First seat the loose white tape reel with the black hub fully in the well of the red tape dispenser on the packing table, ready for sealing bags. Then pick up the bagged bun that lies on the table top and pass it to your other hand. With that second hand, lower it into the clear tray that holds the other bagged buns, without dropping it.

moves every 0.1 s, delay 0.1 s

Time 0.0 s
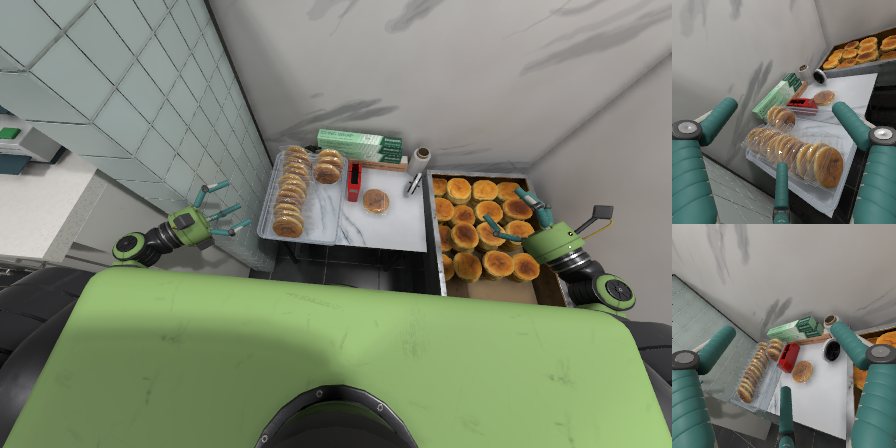C566 R599612314459508591591512540102e593600199 L441623317581512558558500419102e405602217

hold
R500502500 L500502500
R500508500e500508500 L500508500e500508500
R500517500e500517500 L500517500e500517500
R500525500e499524500 L500525500e501524500
R500529500e498526501 L500529500e502526501
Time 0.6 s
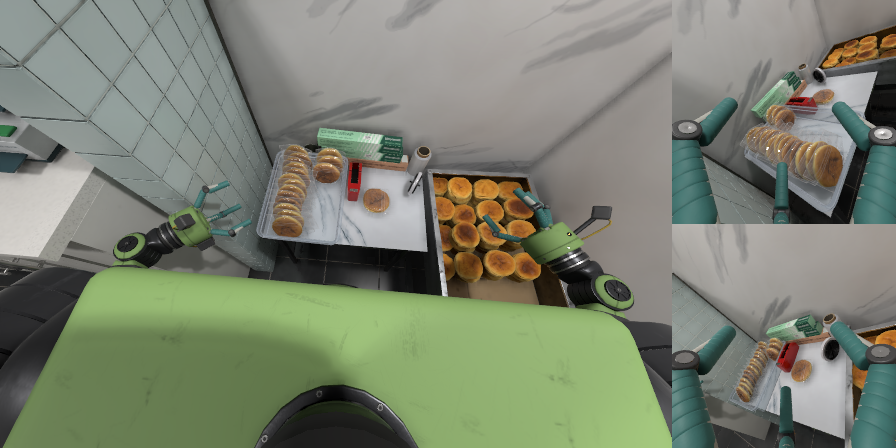C566 R599613314459508591591512540102e593601199 L441624317581512558558500419102e405602217

R500528500e498526501 L500528500e501525501
R500525500e500524500 L500525500e500524500
R500523500e501523500 L500522500e499523500
R500523500e501523500 L500523500e500523500
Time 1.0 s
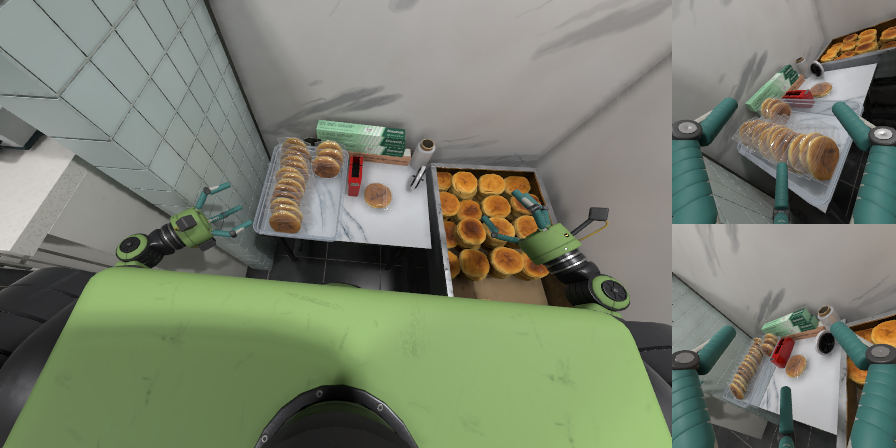C566 R599614314459508591591512540102e592601199 L441625317581511558558500419102e406602217

R500523500e500523500 L500523500e500523500
R500521500e501522500 L500521500e499523500
R500515500e503519498 L500515500e498520499
hold
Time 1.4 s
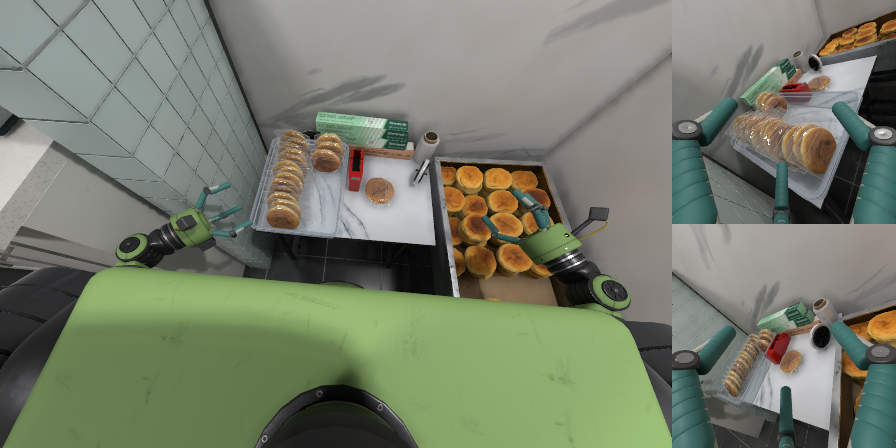C566 R599614314459508591591512540102e592601199 L442625317581511558558500419102e406602217

hold
hold
hold
hold
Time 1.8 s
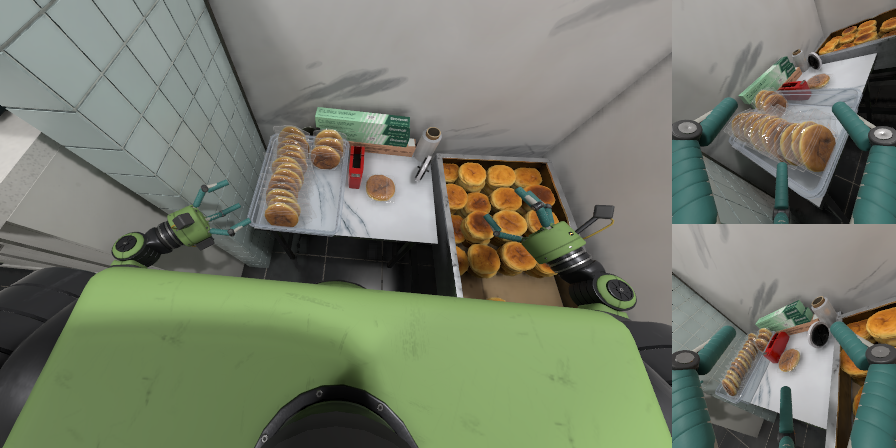C566 R599612314459508591591512540102e593600199 L441623317581512558558500419102e405602217

R496503505498503500497
R492506511495506499495
R485509518492510499500
R483510521490512499500
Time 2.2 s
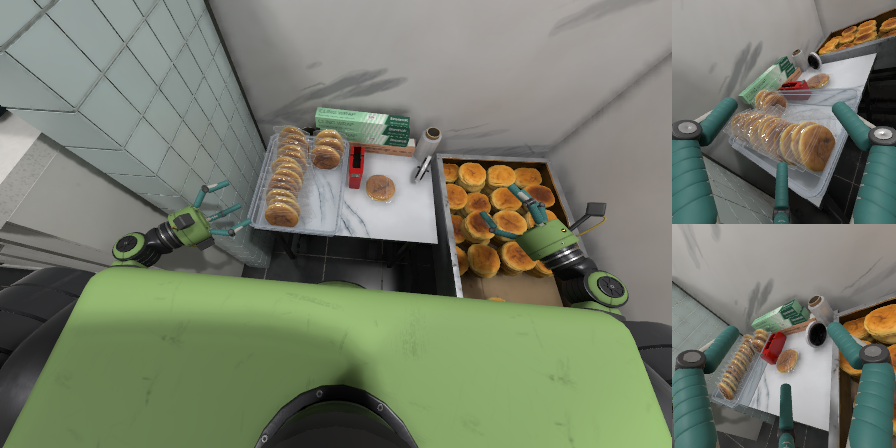C566 R597614317464512592593513535097e593600199 L441623317581512558558500419102e405602217

R485509519492511499500
R489505514495509499500
R491503511496507499500
R490503510496505500497
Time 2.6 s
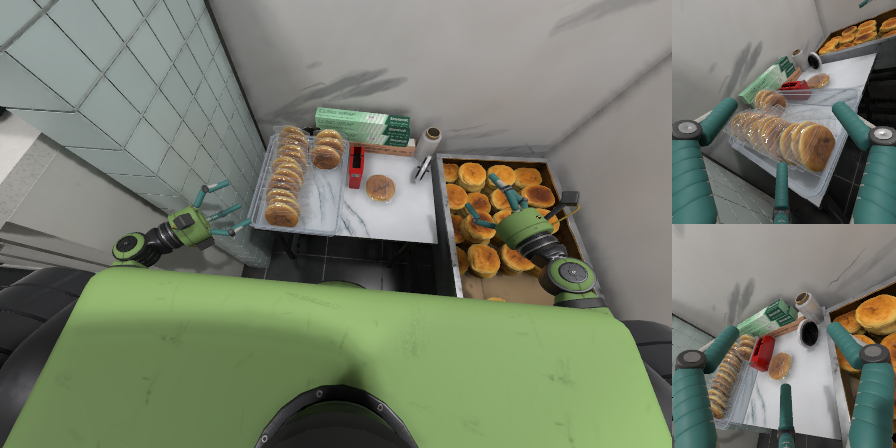C566 R592617323477521595597514521097e603592200 L441623317581512558558500419102e405602217

R489503510496504500500e553444543
R491505510496506500496e539455546
R490506513494509499500e525473546
R490509516492511498500e511495540
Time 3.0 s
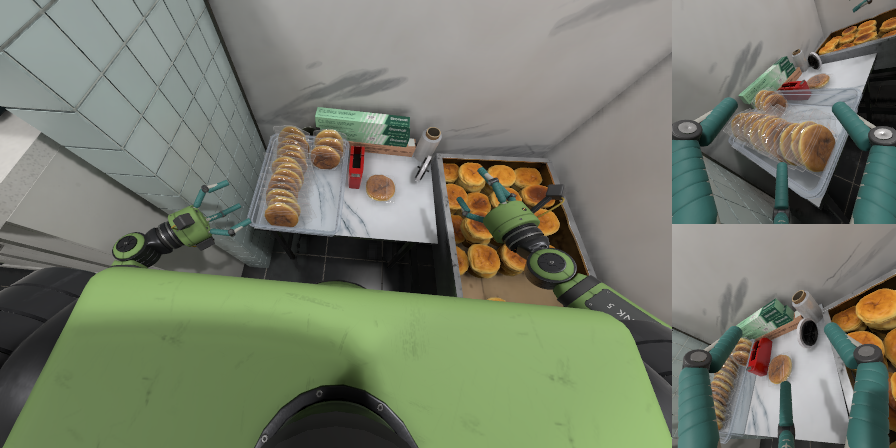C566 R587618327483526595598515513092e622573214 L441623317581512558558500419102e405602217

R487511519490513498497e499518532
R483513522489514498500e488537530
R477514525487515499500e478550534
R475514527487516499500e470554540
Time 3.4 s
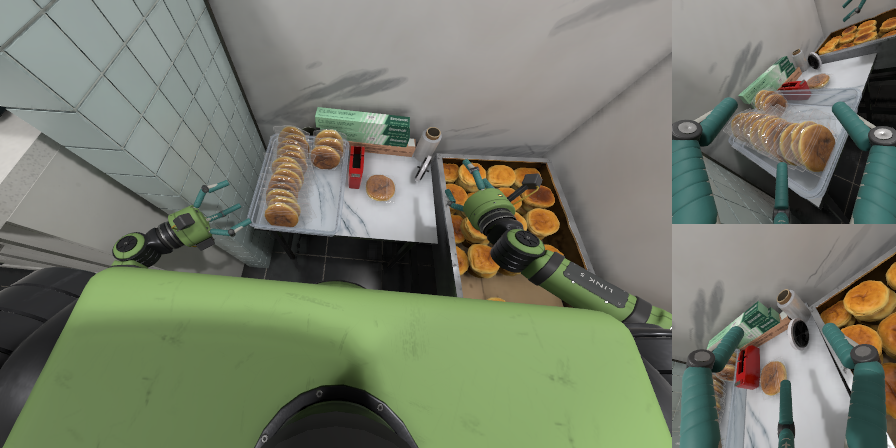C566 R582622335501537593599513494089e623577227 L441623317581512558558500419102e405602217

R474514528486516499495e462553545
R475514527487516498500
R475513527487516498500
R476515527487517498500
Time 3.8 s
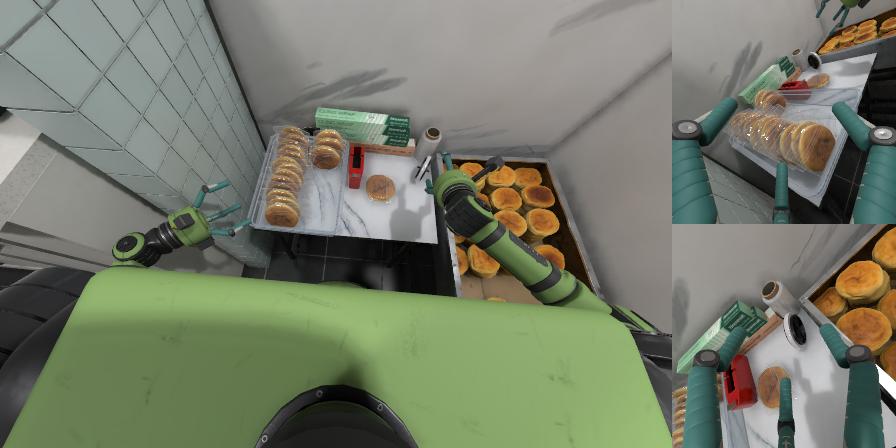C566 R573628345520552583595509471084e610597243 L441623317581512558558500419102e405602217

R478519527488516499497
R484529524490513499500
R491536519493509499500
R497534513
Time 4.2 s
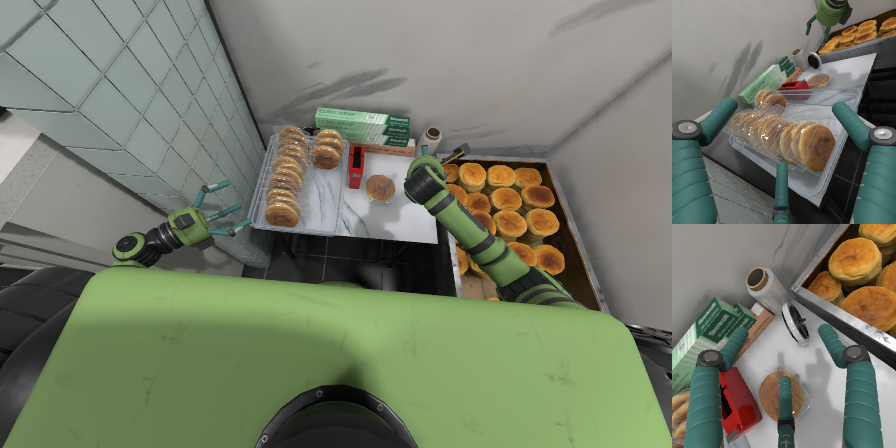C566 R565636355536563569588501453081e591607261 L442623317581512558558500419102e405602217

R501524507499502500500
R502513503
R501505500
hold
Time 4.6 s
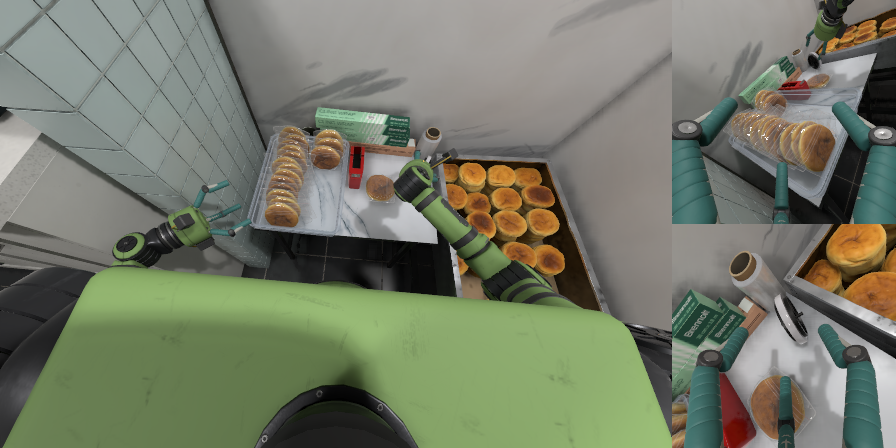C566 R565644358538564566587500450081e585609264 L441623317581512558558500419102e405602217

hold
hold
R504505503500500500496
R508511507500500500490
R511518512
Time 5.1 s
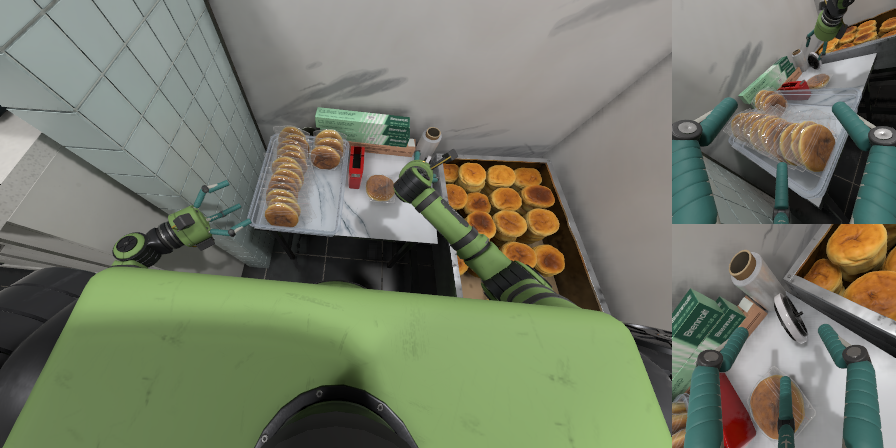C566 R565645358538564567587500450078e585609264 L441623317581512558558500419102e405602217

R512521514500500500497
R511520514
R509517513
R507514511
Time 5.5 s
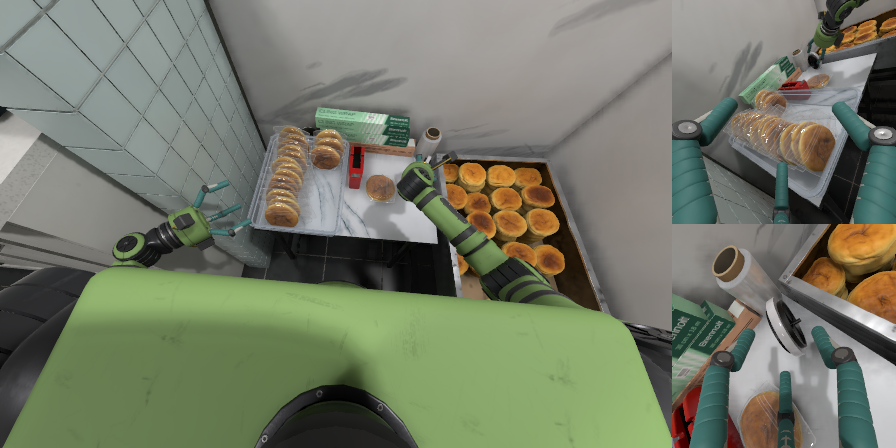C566 R570652363538564566587500450068e584609266 L441623317581512558558500419102e405602217

R505511509
R503506505
R501502502500500501497
hold
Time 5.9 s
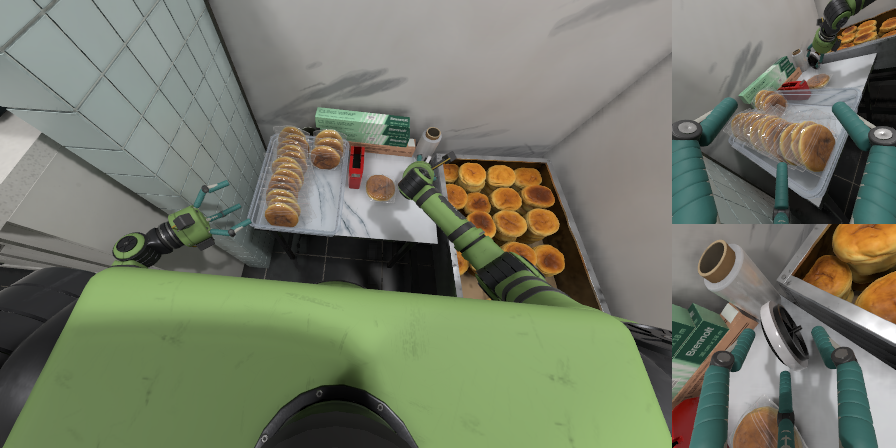C566 R572657367538564566587500450068e583608268 L441623317581512558558500419102e405602217

R500500500500500500460
R500500500500500500460
R500501500500500500465
R500500500
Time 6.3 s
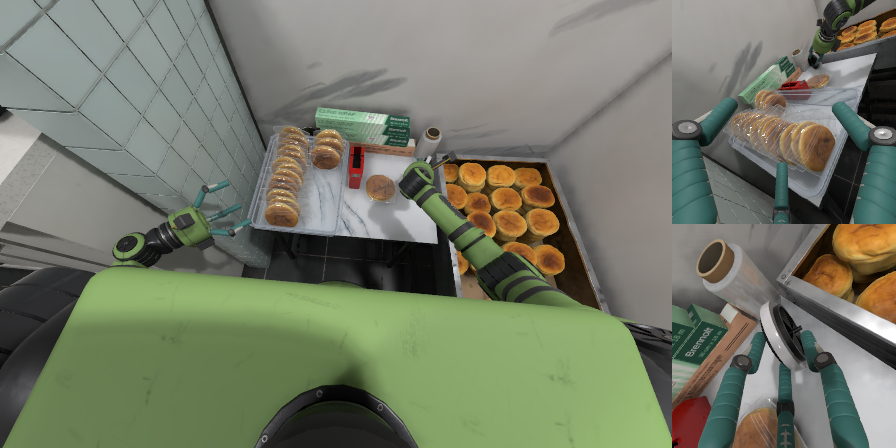C566 R572657367538564566587500450034e583608268 L441623317581512558558500419102e405602217

hold
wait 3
R499491500
R498481500
R493468501
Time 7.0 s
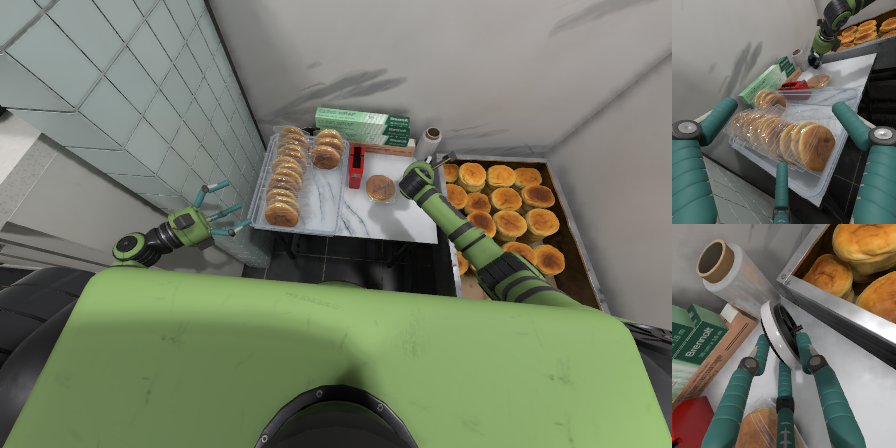C566 R572656366538565566587500450033e583608268 L441623317581512558558500419102e405602217

R486461502500499500500
R474462503497496500500
R464468505495492501500
R456479505492488502500
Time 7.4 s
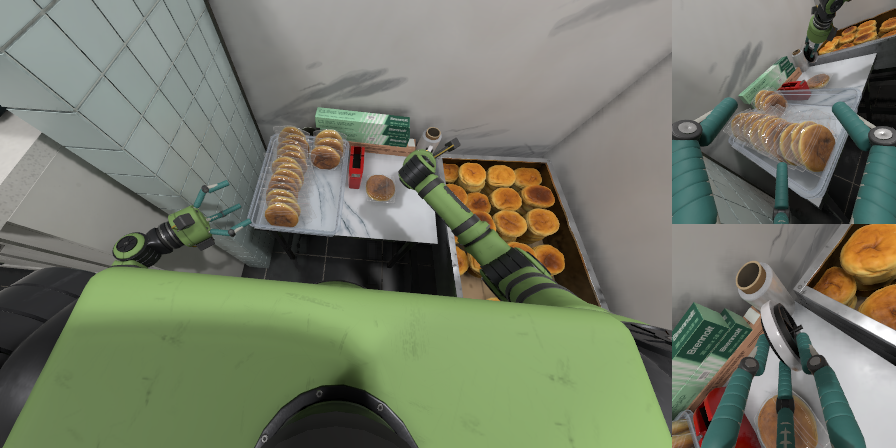C566 R567643367536565567588500452033e584606270 L441623317581512558558500419102e405602217

R455486506490485503500
R455491505489484504500
R456492505490484504500
R459493504490485504500e484494517
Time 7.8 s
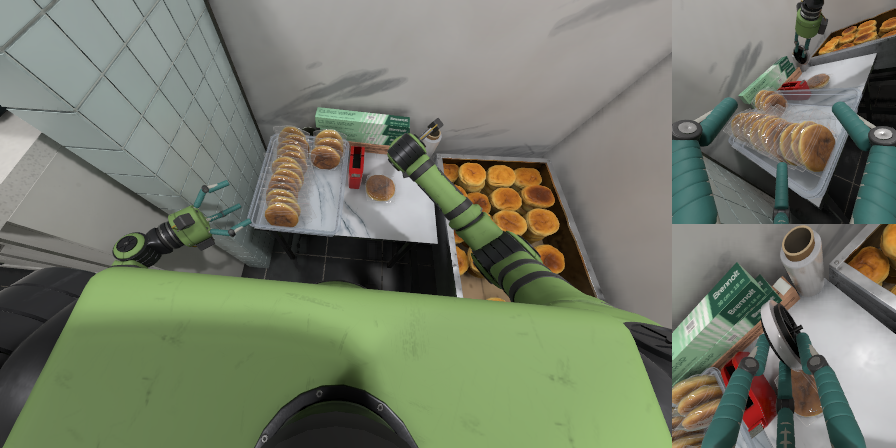C566 R550637369523574563595498468033e579603278 L441623317581512558558500419102e405602217

R463493504491486503500
R471494503493489503500
R480496502496493502500
R489498501498496501500
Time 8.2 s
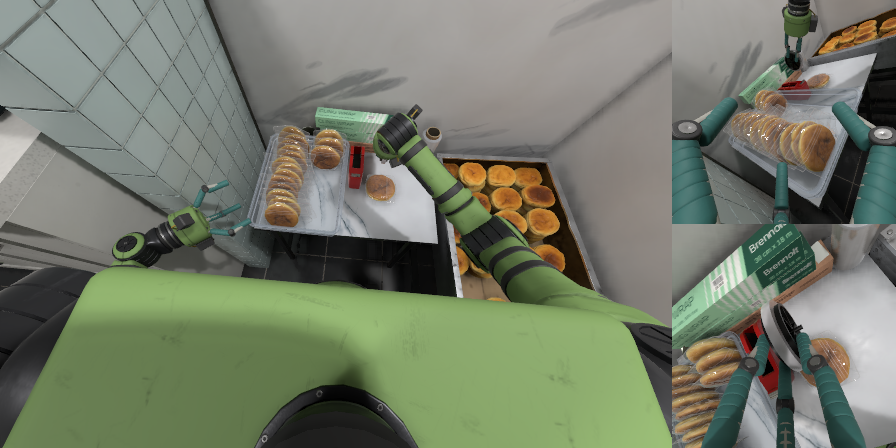C566 R536634370509582557599500486033e574601284 L441623317581512558558500419102e405602217

hold
hold
hold
R492500503498500500500
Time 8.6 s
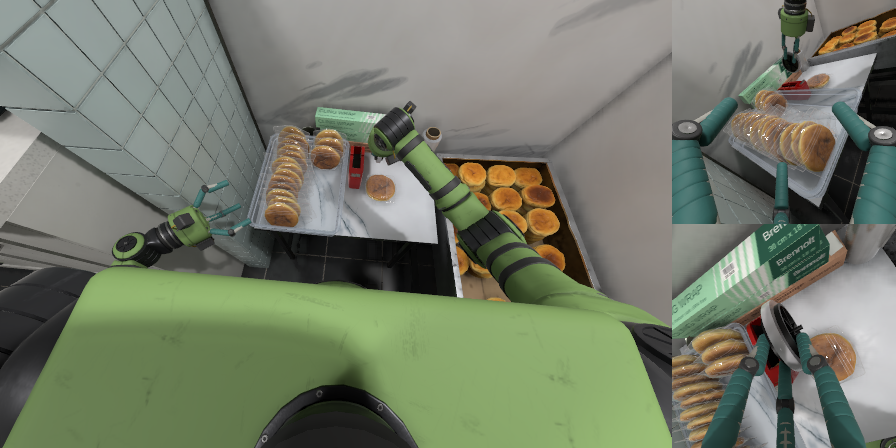C566 R533633371506583556599500490033e573600285 L441623317581512558558500419102e405602217

R484501507495500500500
R474500511493500501500
R470500513492500501500
R468501514492500501500
